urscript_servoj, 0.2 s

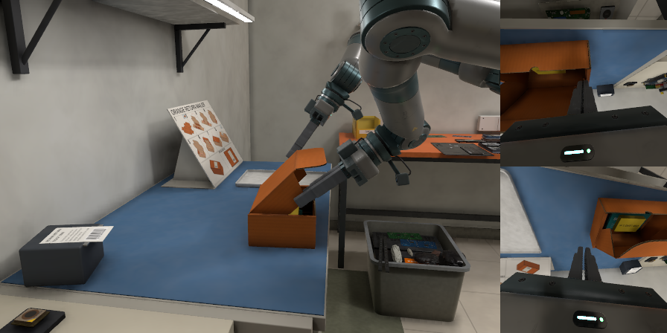R joints 116 39 -124 122 -121 51 99, 650 -151 147, 56 18 -81, -3 98 20, 6. L joints 106 23 -128 135 -150 88 134, 607 122 106, 80 5 -60, -11 99 -6, 2. Torso joints 646. Base. Camera 563 947 374, 18 -96 -23, -98 -18 -2
servoj([2.0160, 0.6787, -2.1620, 2.1348, -2.1121, 0.8988, 1.7270]) # right
rq_move(244) # right
servoj([1.8415, 0.4036, -2.2319, 2.3501, -2.6151, 1.5290, 2.3411]) # left
rq_move(251) # left
set_torso([0.646])
set_base([0.000, 0.000, 0.0000])

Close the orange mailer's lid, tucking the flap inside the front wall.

servoj([1.9904, 0.6266, -2.1249, 1.8445, -1.6573, 0.7220, 1.3041]) # right
rq_move(255) # right
servoj([1.8440, 0.4035, -2.2327, 2.3444, -2.6052, 1.5177, 2.3303]) # left
rq_move(254) # left
set_base([0.000, 0.000, -0.0002])
